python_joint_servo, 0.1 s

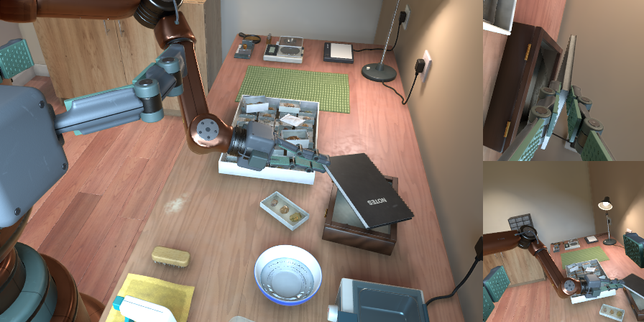R joints 37 50 13 111 -58 71 -37, 484 -169 1227, 19 98 -7, 98 -19 8, 138. L joints 72 54 -106 98 -20 -64 -145, 767 221 798, 96 4 -29, 29 -6 96, 11. Torso joints 310. Camera 624 -491 1379, -4 77 -64, 100 5 1
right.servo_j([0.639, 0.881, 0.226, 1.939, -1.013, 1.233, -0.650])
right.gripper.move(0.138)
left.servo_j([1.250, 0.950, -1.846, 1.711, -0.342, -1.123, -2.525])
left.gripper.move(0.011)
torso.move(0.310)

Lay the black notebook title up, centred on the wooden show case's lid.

right.servo_j([0.639, 0.880, 0.226, 1.938, -1.012, 1.233, -0.652])
left.servo_j([1.239, 0.943, -1.847, 1.694, -0.359, -1.123, -2.511])
left.gripper.move(0.000)
